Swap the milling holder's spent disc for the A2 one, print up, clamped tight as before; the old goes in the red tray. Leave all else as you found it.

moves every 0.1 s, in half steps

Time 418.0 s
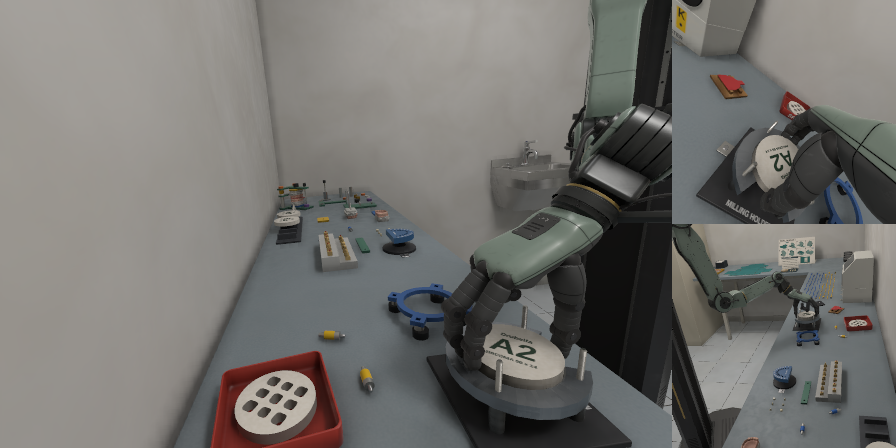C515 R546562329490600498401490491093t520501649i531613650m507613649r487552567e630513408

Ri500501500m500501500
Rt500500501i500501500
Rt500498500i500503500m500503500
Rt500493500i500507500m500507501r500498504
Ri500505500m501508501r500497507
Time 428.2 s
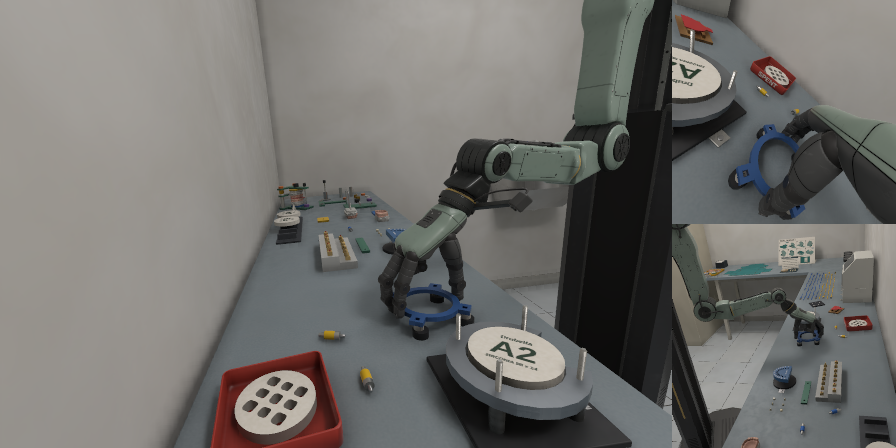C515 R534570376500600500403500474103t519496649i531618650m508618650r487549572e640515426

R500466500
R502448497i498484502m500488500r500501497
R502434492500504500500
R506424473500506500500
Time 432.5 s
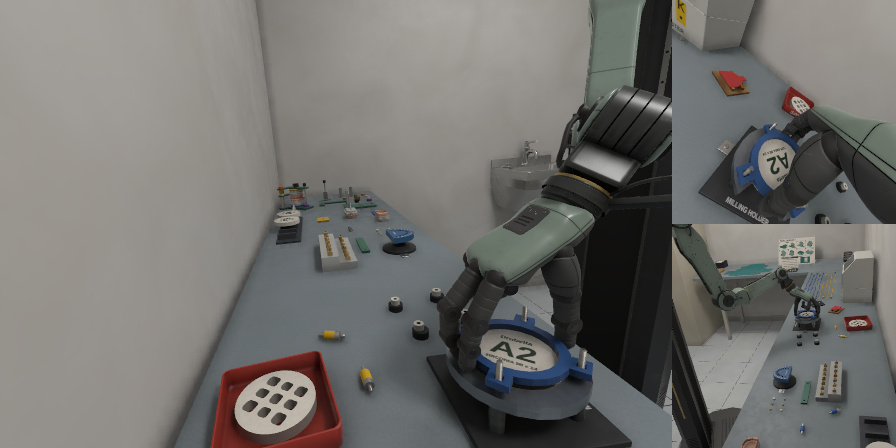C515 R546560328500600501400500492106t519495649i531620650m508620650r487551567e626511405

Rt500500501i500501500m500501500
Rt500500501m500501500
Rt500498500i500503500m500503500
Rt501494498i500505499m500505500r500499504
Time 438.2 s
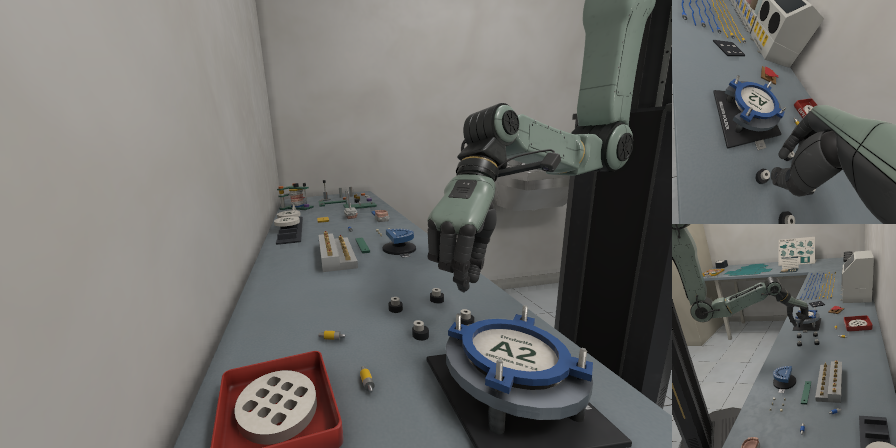C515 R548559367500600500429500429003t520539647i522571648m508553589r487548579e643515427

R501540507500486500500i499507502r500500501
R500538504500490500500
R501526503500494500500
R500514500t500499500
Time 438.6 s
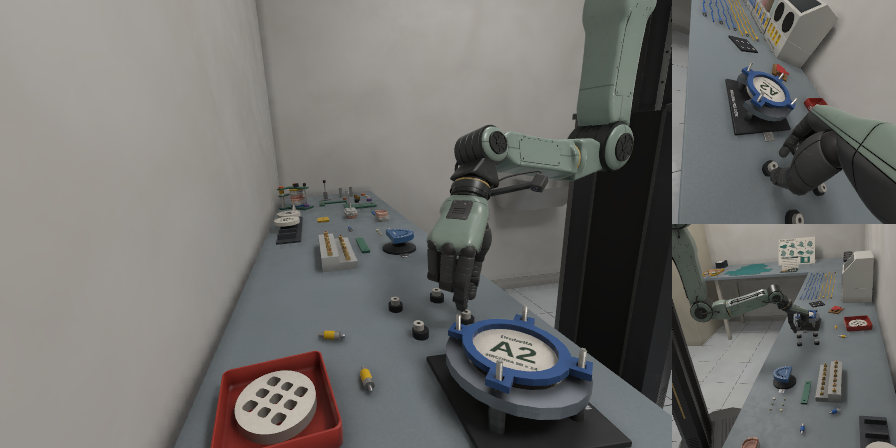C515 R548567368500600500436500423011t520535649i521577650m508553590r487548580e643515428

hold
hold
hold
hold
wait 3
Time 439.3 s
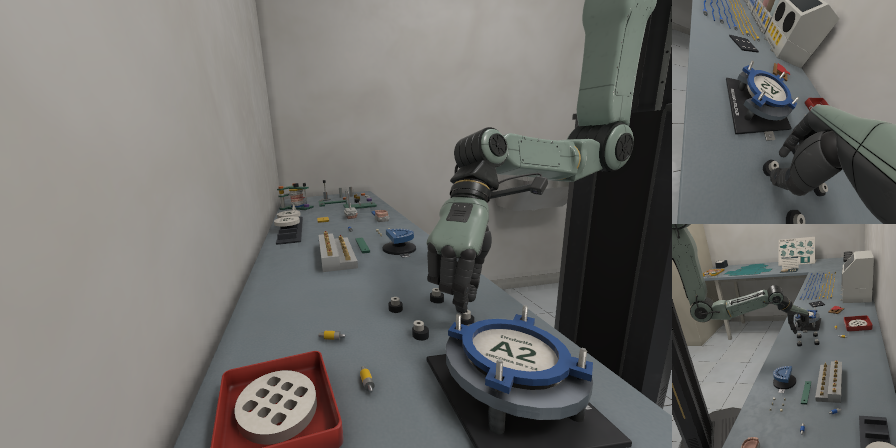C515 R548567368500600500436500424011t520535649i521577650m508553590r487548580e643515427

R500508500
R500516500
R500522500
R500522500
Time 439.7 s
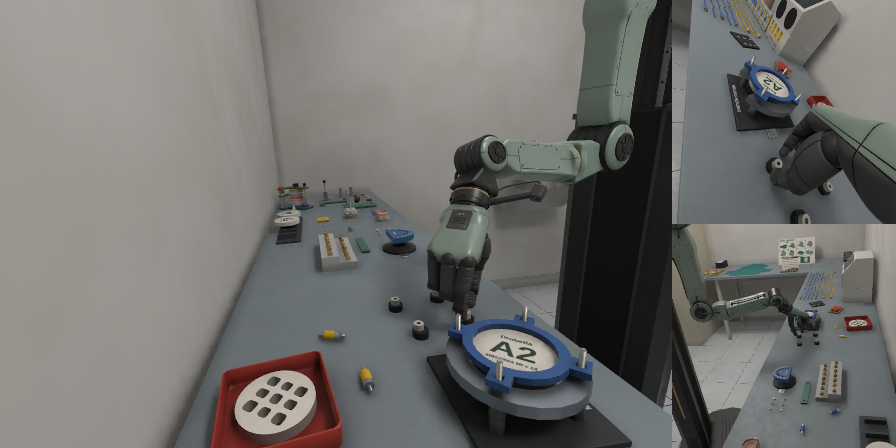C515 R548571368500600500436500424011t520535649i521577650m508553590r487548580e643515428

R500514500
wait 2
Rt500503500i500498500
Rt500506500i500495500
hold
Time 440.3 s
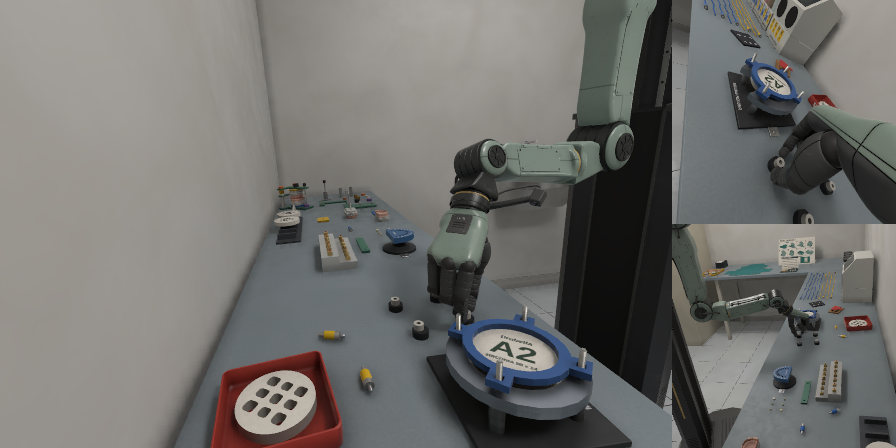C515 R548572368500600500436500424008t520537649i521575650m508553590r487548580e643515428

Rt500506500i501495500
Rt500505500i501495500
Rt500503499i501497499
Rt500506498i500493498m500500497r500501498
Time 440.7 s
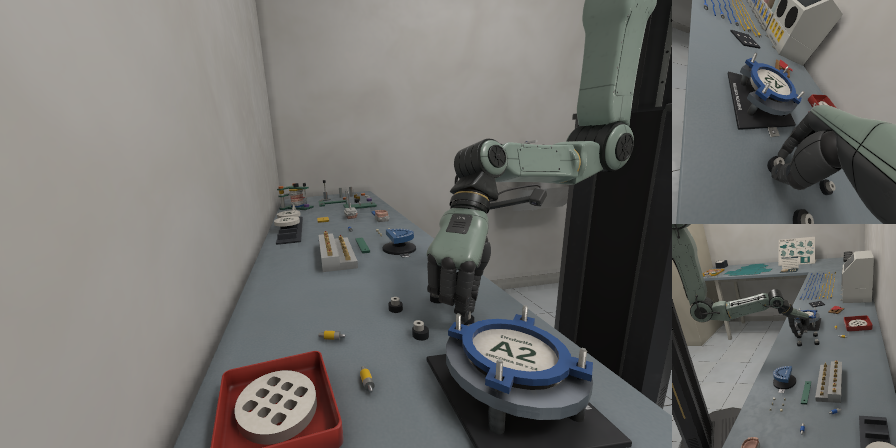C515 R548572368500600500436500424003t520541649i522572651m508553590r487548580e643515428

Rt500510496i501490496m500499496r500500496
hold
Rt501511497i502489497m500500496r500500496
Rm500500496r500500497
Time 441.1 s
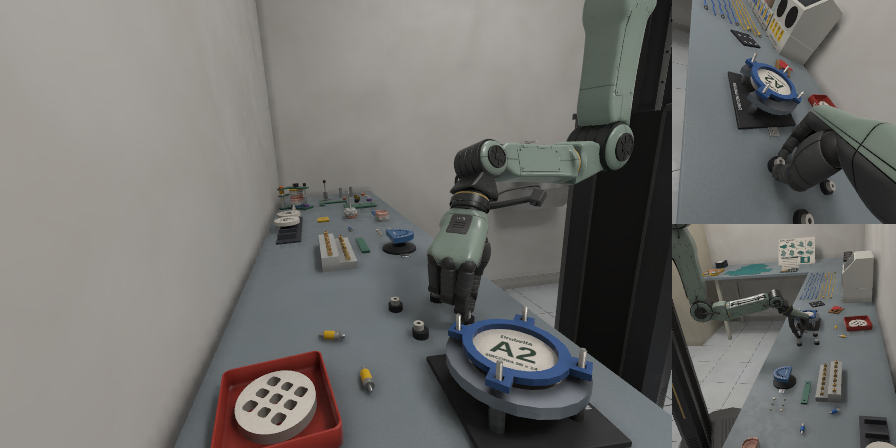C515 R548572368500600500436500424001t520542648i521571650m508552586r487548575e643515428

Rm500500496r500500497
Rm500500496r500501497
R500498500
R500486500m500500496r500501497
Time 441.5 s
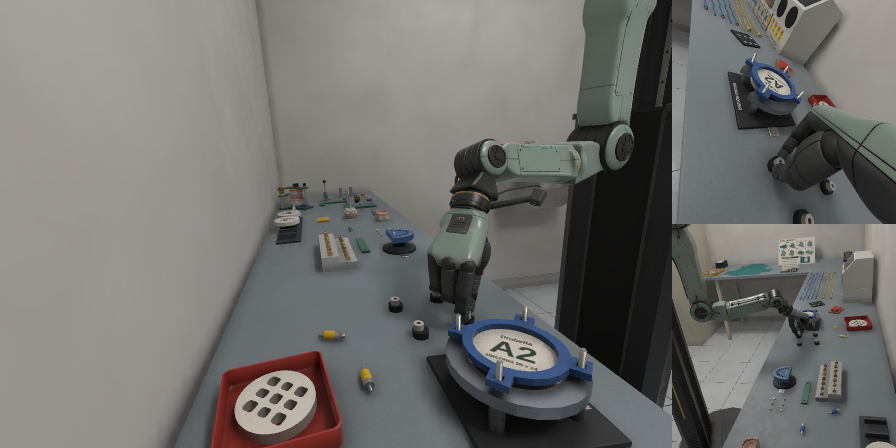C515 R548572368500600500436500424001t520542649i522571650m508553581r487549572e643515428

R500470500
R500446496m500500497r500501497
R502426488m500501497
R506416469
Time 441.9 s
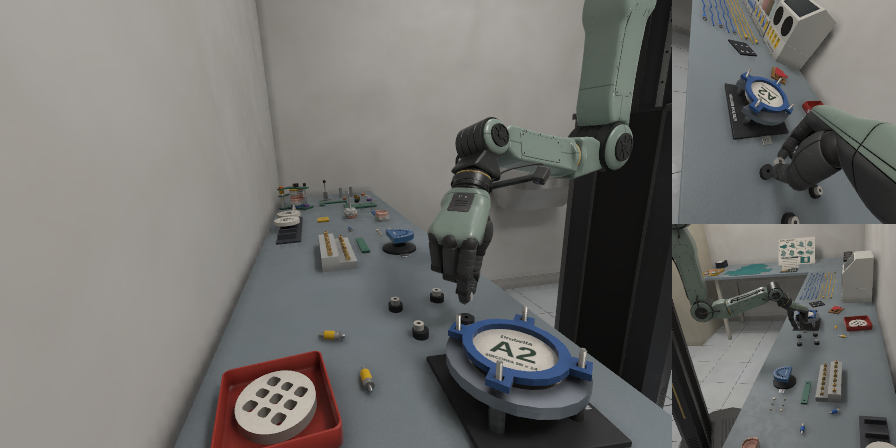C515 R548561367499600500436500424001t520542649i522571650m508553577r487550568e642515427

R510418446r500501499
R514442423501500498500
R519470405
R520488396
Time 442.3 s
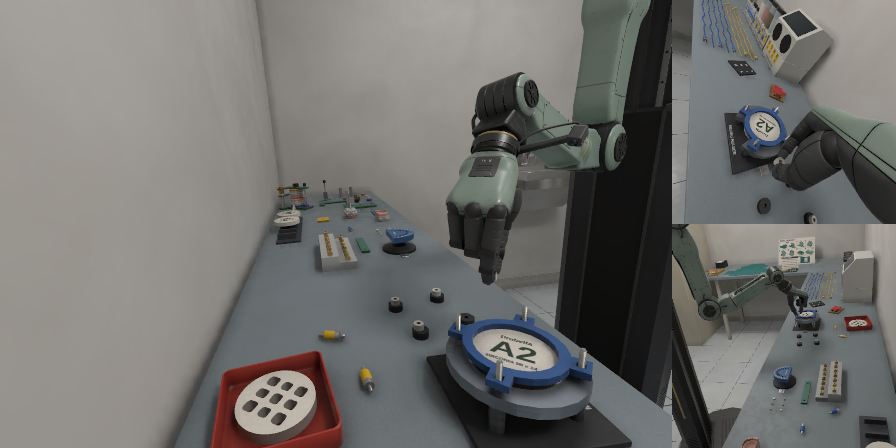C515 R551548351500600501435500424001t520542649i522571650m508554576r487551567e635515423

R521496394
R521502394
R520504399
R519510414
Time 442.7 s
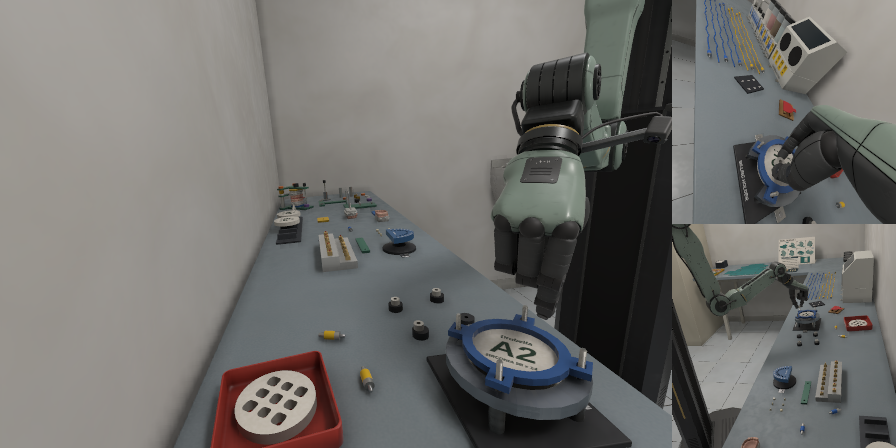C515 R556548328500600501435501424001t520542649i522571650m508554576r487551567e629513413

R514516434
R506516464
R500510491
hold
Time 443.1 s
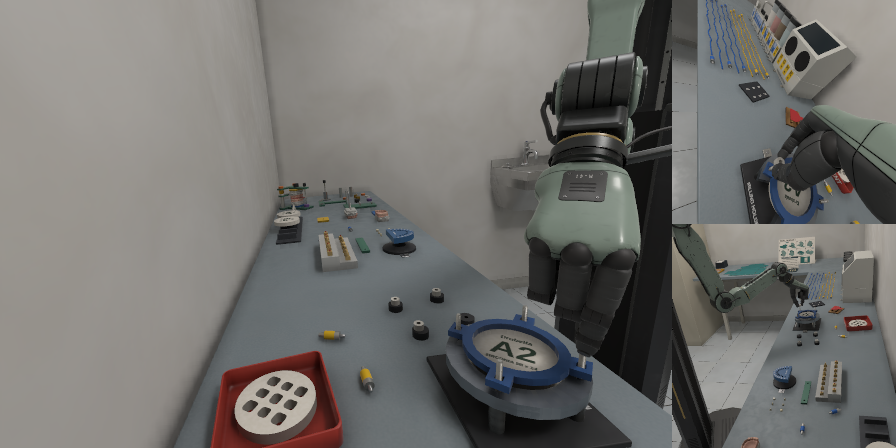C515 R557551318500600501435501424001t520542649i522571650m508554576r487551567e627512408

hold
hold
hold
hold
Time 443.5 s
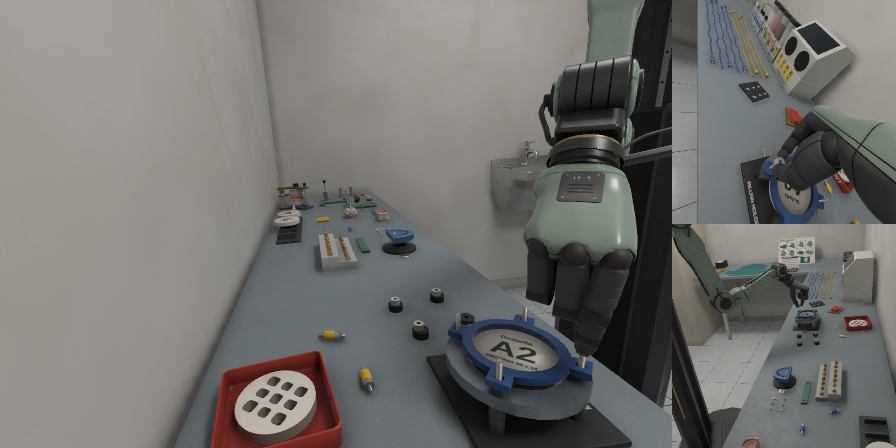C515 R557551318500600500435500424001t520542649i522571650m508554576r487551567e627512409

R500504500
R500506500
R500508500
R500510500
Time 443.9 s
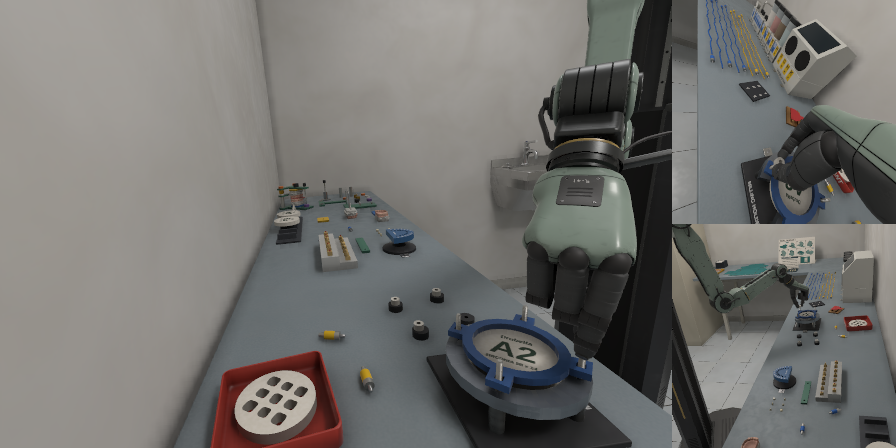C515 R557552318500600500435500424001t520542649i522571650m508554576r487551567e627512409

R500510500
R500510500
R500510500
R500510500
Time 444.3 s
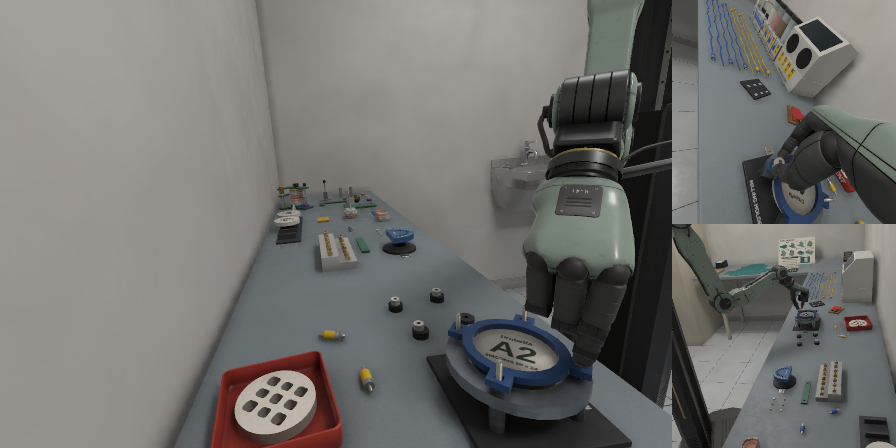C515 R557554318500600500436500424001t520542649i522571650m508554576r487551567e628513409

R500510500
R500510500
R500510500
R500508500
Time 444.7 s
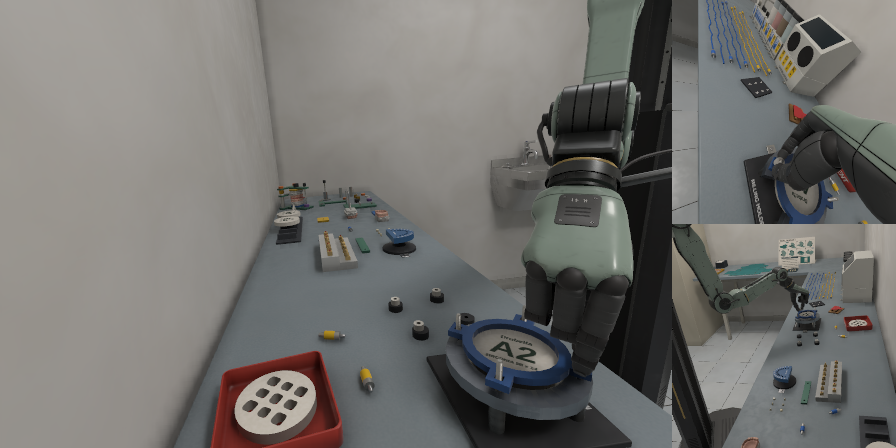C515 R557557318500600500436500424001t520542649i522571650m508554576r487551567e628513409

R500504500
hold
hold
Rt501505499i501494499
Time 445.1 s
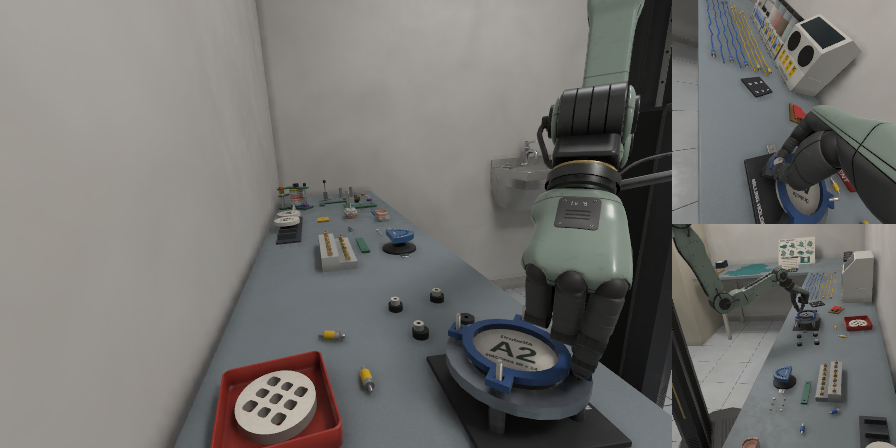C515 R557557318500600500435500424001t520542649i522571650m508554576r487551567e628513410

Rt500499500i500499500
Ri500501500
hold
Rt500500499i500501500
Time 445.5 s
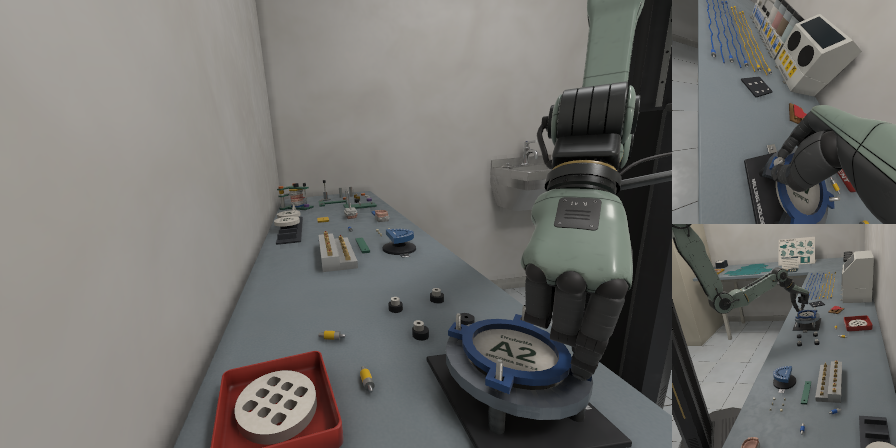C515 R557557318500600500435500424004t520540649i522573651m508554576r487551567e628513410

Rt500499500i500501500
Rt500495500i499505500m500500501r500500501
Rt500494500i499506499m500500502r500498506
Ri499504499m500499509r500499506
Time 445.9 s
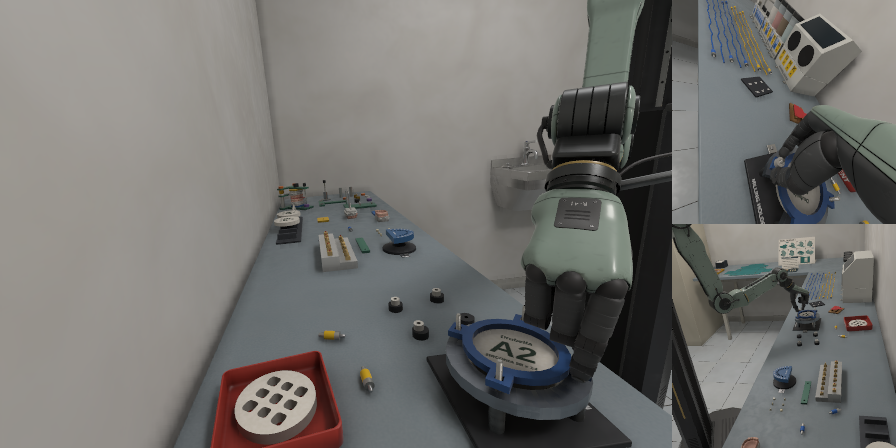C515 R557557318500600500435500424011t520535649i521577650m508554577r487550571e628513410

Rt499498500m500499506r500499506
Rm500497506r500499506
Rm500498505r500499506
Rr500499504
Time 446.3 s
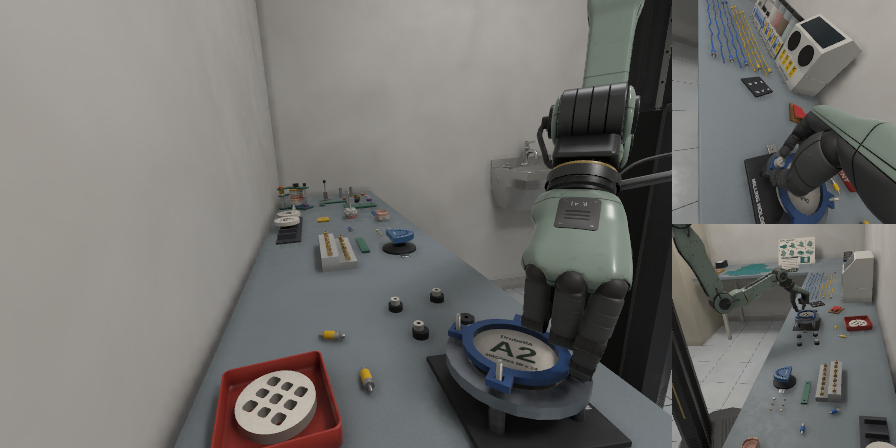C515 R557557318500600500435500424011t519534649i521578650m508550586r487549578e628513410

hold
Rm500501502
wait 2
R500488500t500496500i499504500m500501502
R500476500t500495500i499505500
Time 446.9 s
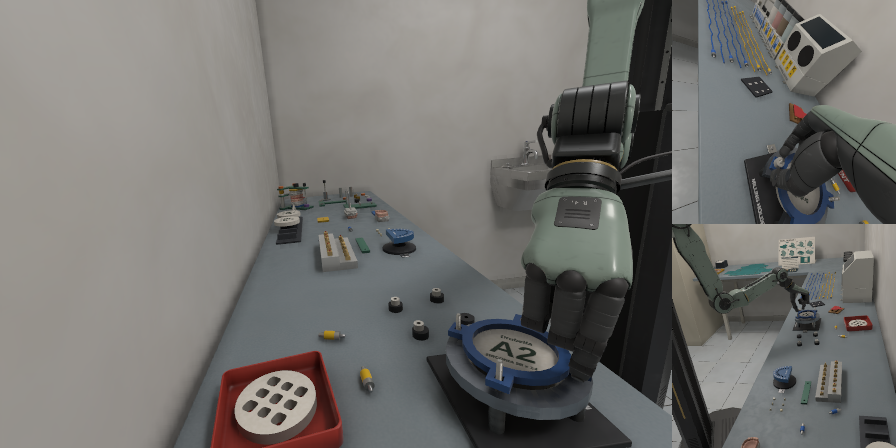C515 R557556318500600500435500424012t519533649i521579650m508551588r487549579e628513410

R500468500m500501501
R499468506
R493472533
R486482566
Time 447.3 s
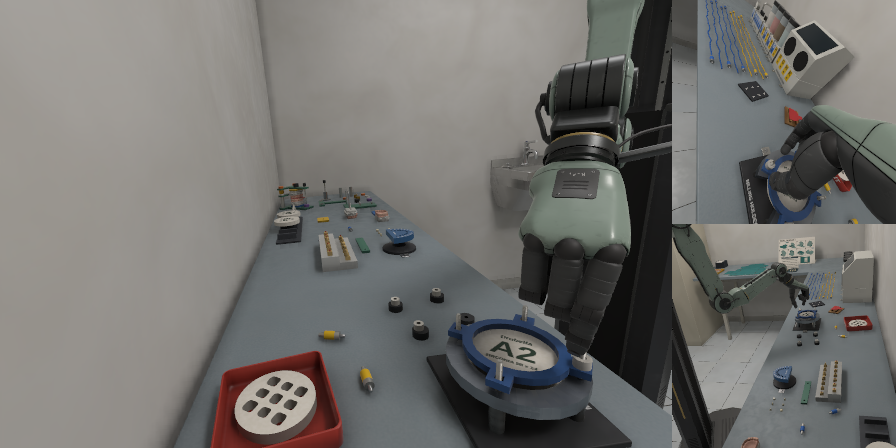C515 R557550321500600500436500424019t519529649i520583650m508552589r487549579e628513410

R481492590
R481496602500502500500
R479500606
R480504604
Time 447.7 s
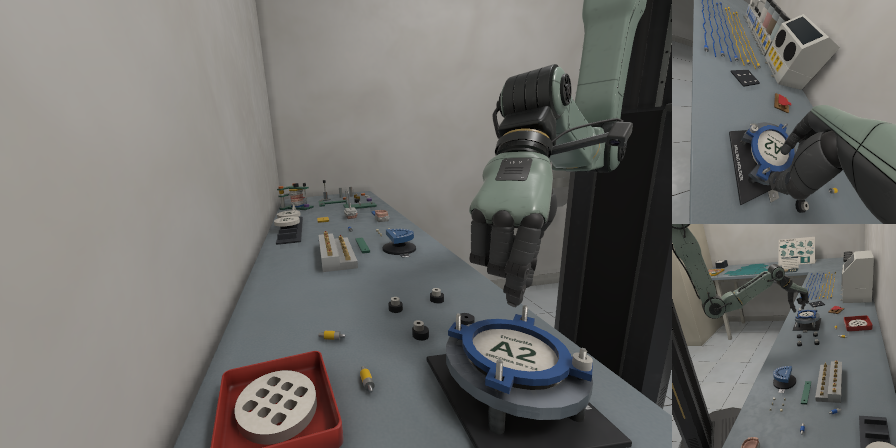C515 R553548343500600499435499424019t519529649i520583650m508552589r487549579e634515420

R480514601
R480528597501502498500
R484554578
R489578556502502501500
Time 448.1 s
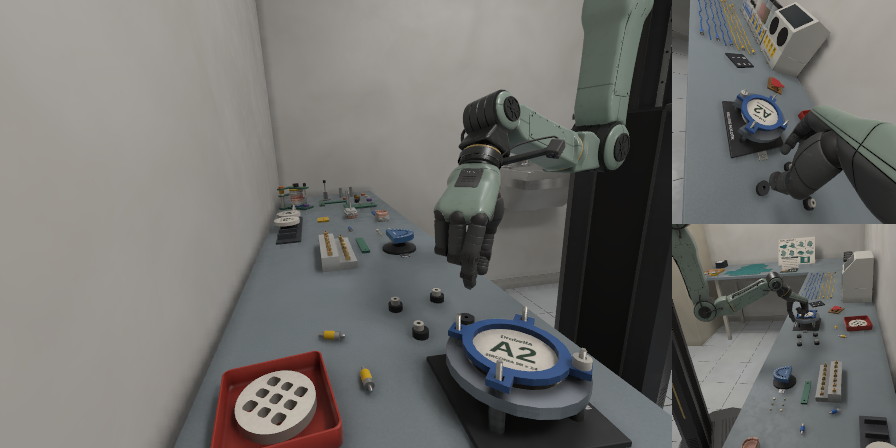C515 R548555364501600499434500425019t519529649i520583650m508552589r487549579e640515426

R494582531
R498568512
R500542504
R502520501
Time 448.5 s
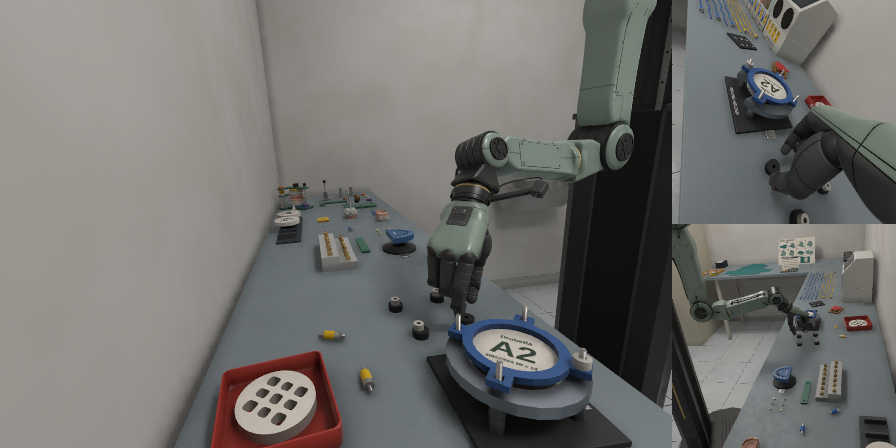C515 R548569368500600500434500425019t519529649i520583650m508552589r487549579e643515428

R500506500
hold
hold
hold
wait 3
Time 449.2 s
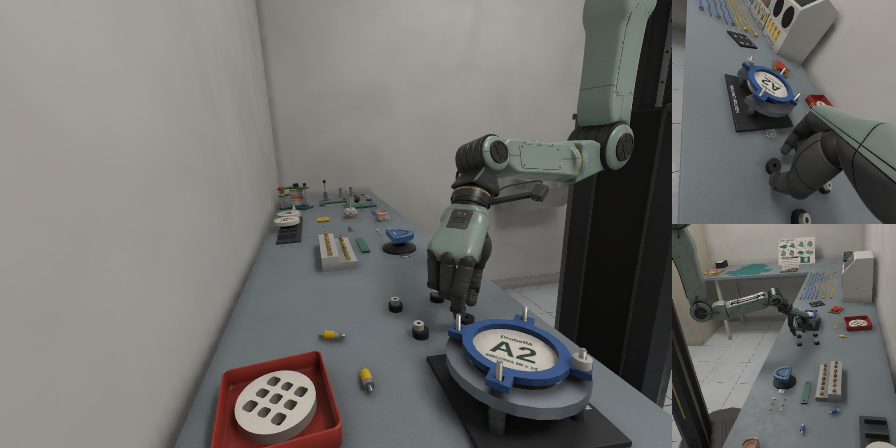C515 R548570368500600500434500425019t519529649i520583650m508552589r487549579e643515428

R500508500
R503516499
R503520499
R500520500
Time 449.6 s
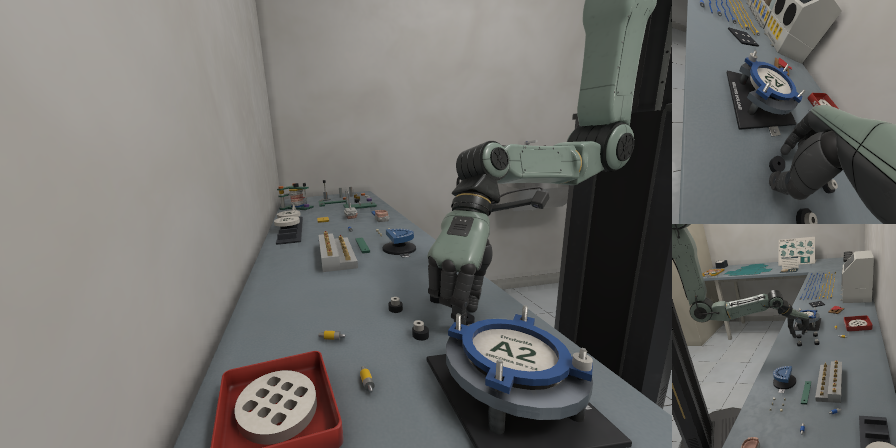C515 R548574368500600500434500425019t519529649i520583650m508552589r487549579e643515428

R500514500
hold
R500502500
Rt500503500i500499500
Rt500506500i500496500
hold
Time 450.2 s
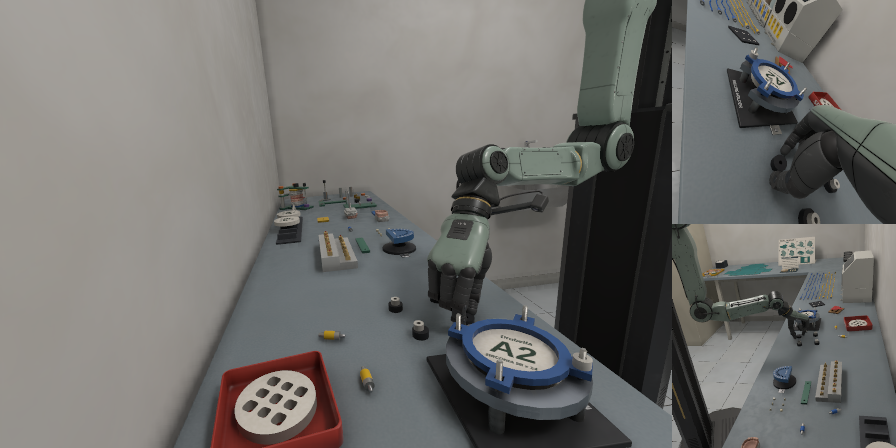C515 R548575368500600500434500425016t519531649i520581650m508552589r487549579e643515428

Rt500506500i500496500
Rt500505500i500496500
Rt500505500i500496500
Rt500506499i500495500
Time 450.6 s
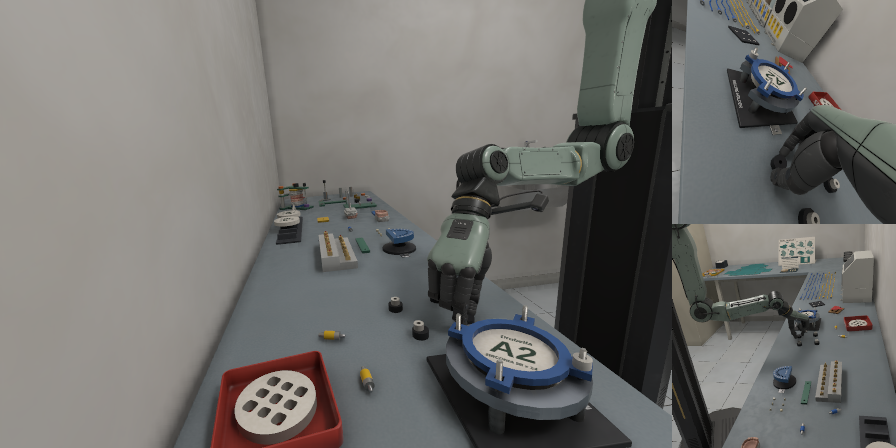C515 R548575368500600500434500425010t519535649i520577650m508552589r487549579e643515428

Rt500502499i500499500
Rt501506498i501495498m500500499
Rt501510497i501492497m500500496r500500497
Rt502512497i502489497
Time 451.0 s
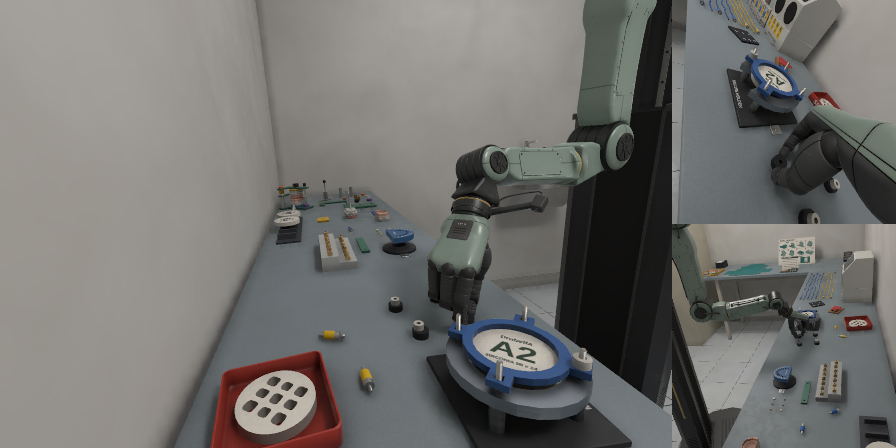C515 R548575368500600500434500425008t519537648i521576650m508552587r487549578e643515428

Rm500500496r500500496
Rt501511497m500500496r500500497
Rm500500496r500500497
Rm500500496r500500497
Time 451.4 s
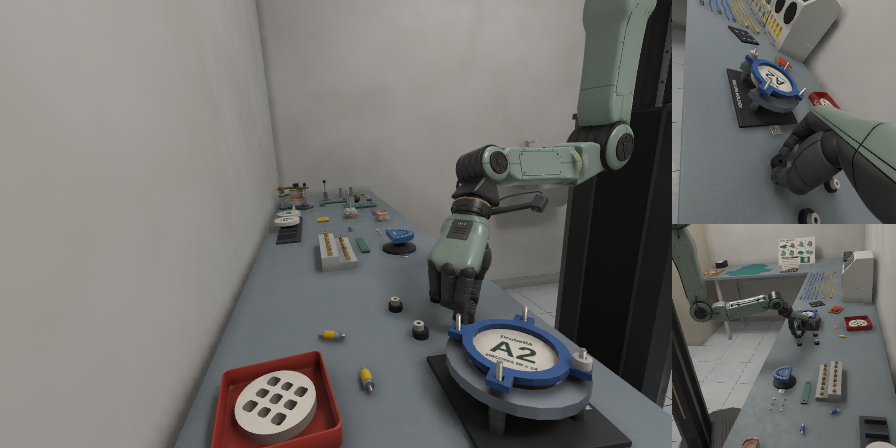C515 R548575368500600500434500425008t519537648i521576650m508552582r487549574e643515428

R500500500m500500496r500501497
R500488500
R500472500m500500496r500501497
R500444496
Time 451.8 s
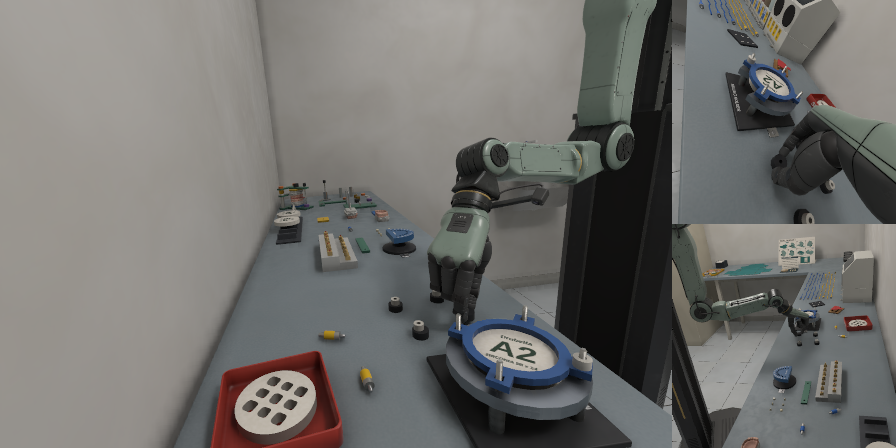C515 R548570368500600500434500425008t519537648i521576650m508553578r487550570e643515428

R503422490m500501498r500501497
R506410473
R508410454
R512432426t502511497m500501499r500501499
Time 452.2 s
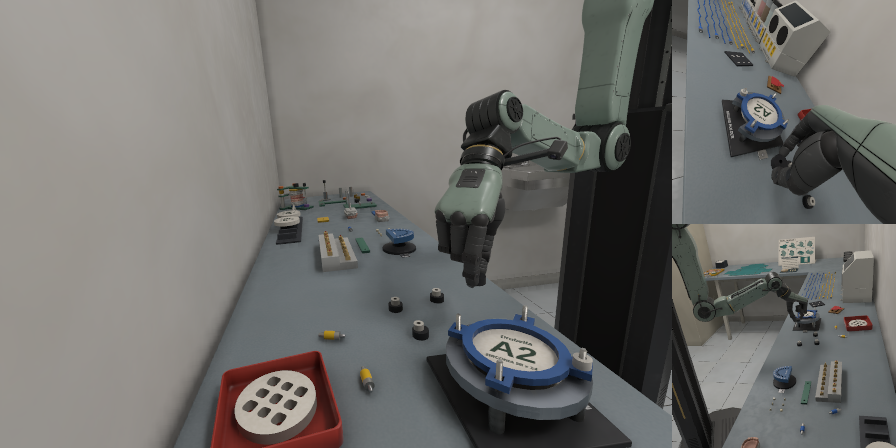C515 R549551360499600500434499425008t519537648i521576650m508553576r487551568e640515426

R516460406
R520480396
R522494393
R523500391
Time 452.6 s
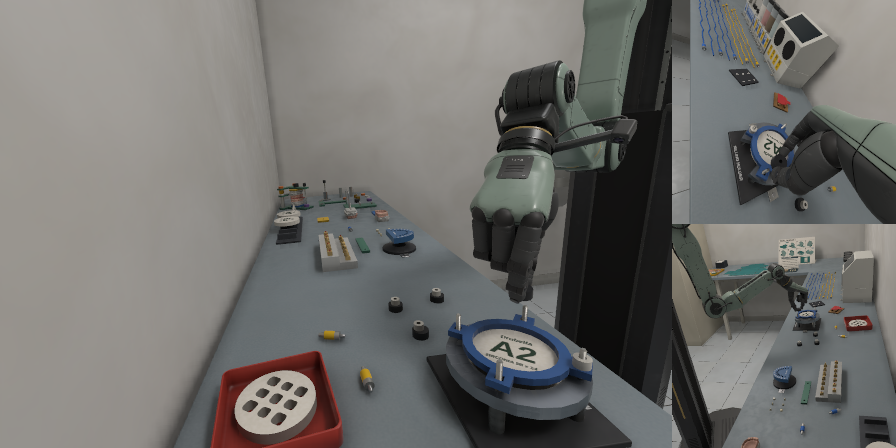C515 R554548337500600501434500425009t519537648i521576650m508554575r487551567e633515419

R521502394
R518508411
R513514432
R507514463
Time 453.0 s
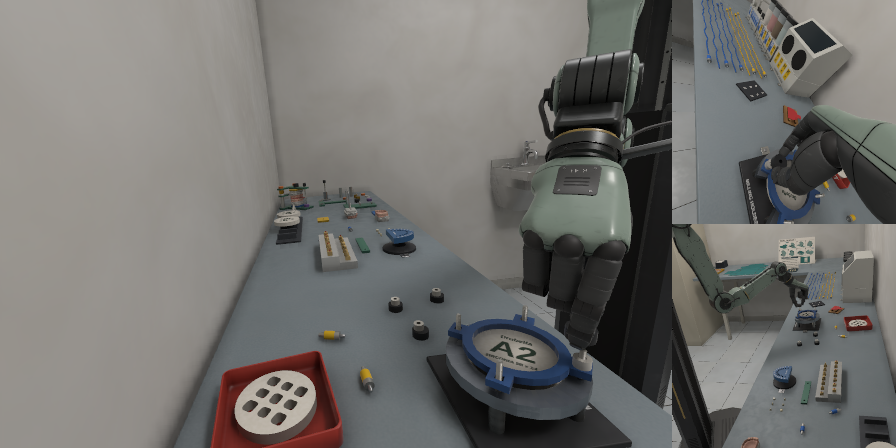C515 R557550319500600501434501425009t519537648i521576650m508554575r487551567e627513409

R501510489
hold
hold
hold
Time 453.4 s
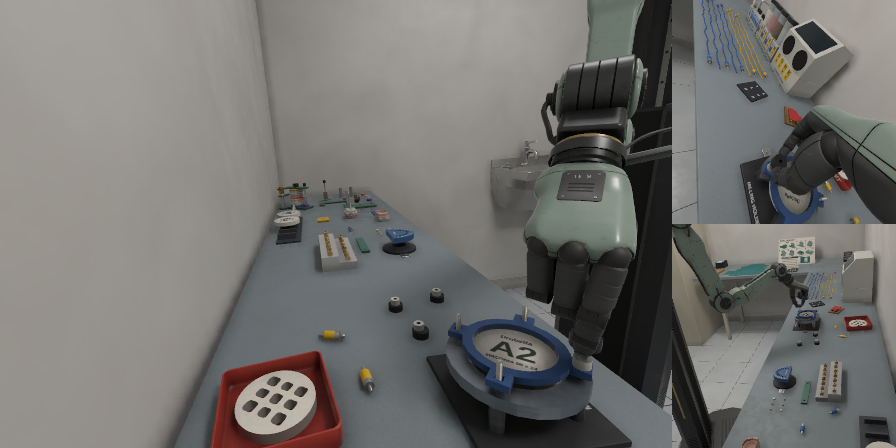C515 R557551319500600500434500425009t519537648i521576650m508554575r487551567e627512409

hold
hold
R500502500
hold
R502506501
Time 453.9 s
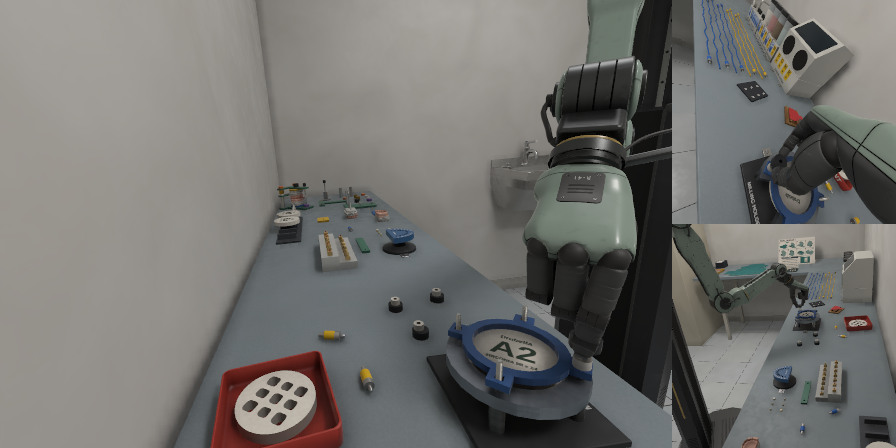C515 R557551318500600500434500425009t519537648i521576650m508554575r487551567e628513409

R500508500
R500508500
R499506502t502510498
R499508502
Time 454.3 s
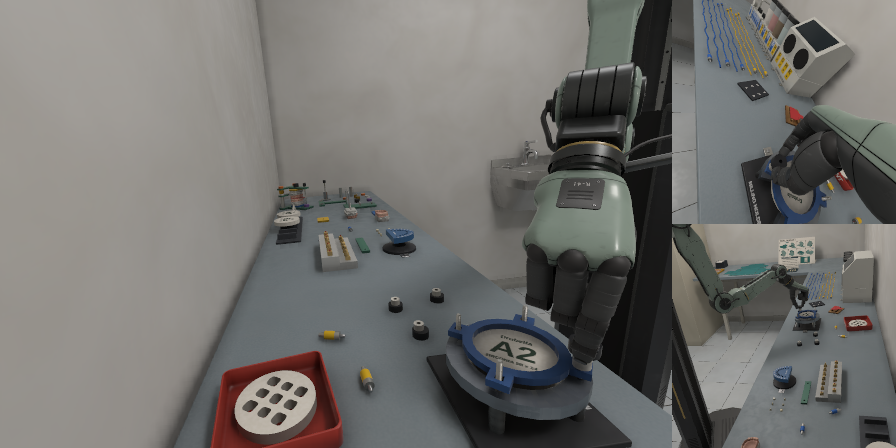C515 R557553319500600500434500425009t519537648i521576650m508554575r487551567e628513409

R500508500
hold
hold
R500502500500526500500
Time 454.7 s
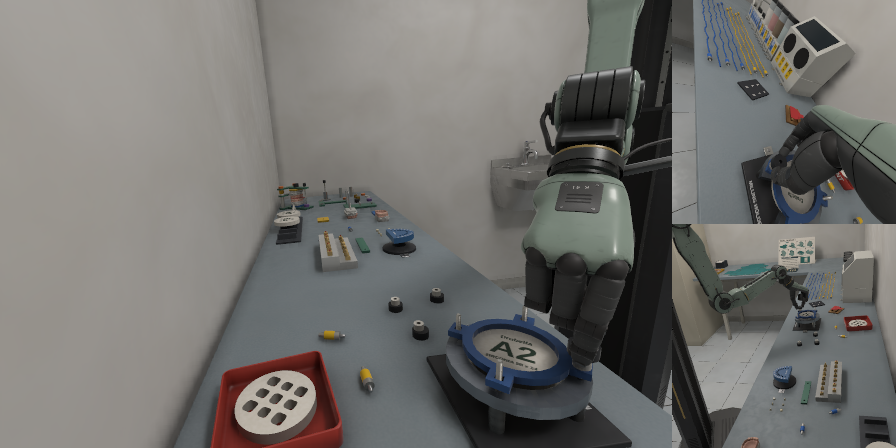C515 R557553319500600500434500425009t520537649i521576650m508554575r487551567e628513409

R502502501500552500500
R503502499500562500500
R501504498500562500500
R500502500500562500500
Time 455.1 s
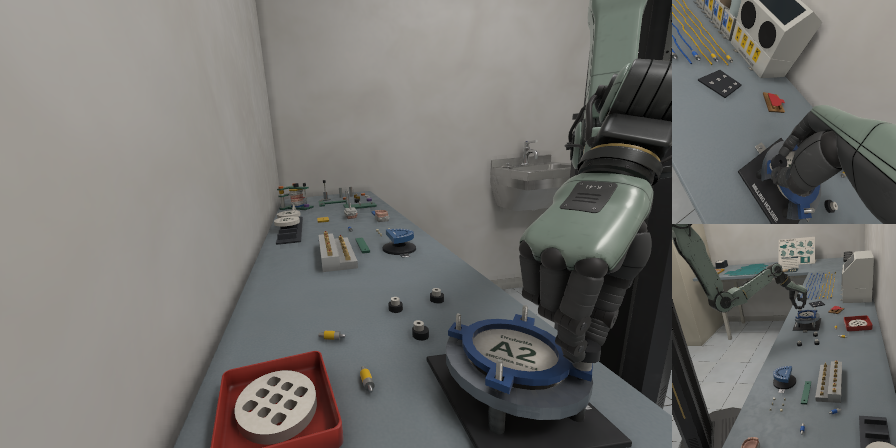C515 R558553319500600499409500460009t519537649i521576650m508554575r487551567e629512406

R500502500501566498500
R501504498503570499500
R501502498503572499500
R501502498503576499500
